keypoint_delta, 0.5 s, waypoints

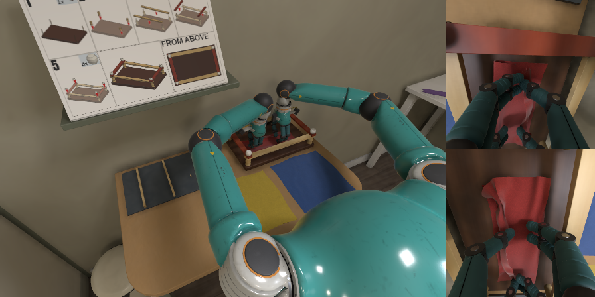R 228 667 766, 1 100 1, 41 0 -91, 18, tips 0 -18 145, 12 17 146, -12 17 146. L 108 665 723, -8 98 19, -40 -20 89, 0, tips 0 7 146, 12 -3 147, -12 -4 148. Base. Camera 719, -2 69 72, 100 3 0

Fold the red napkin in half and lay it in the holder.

R500500500498500504502500496t500500500i500501501m500501501 L496502509517507464517501464t500488495i500509496m500511495 B500500500
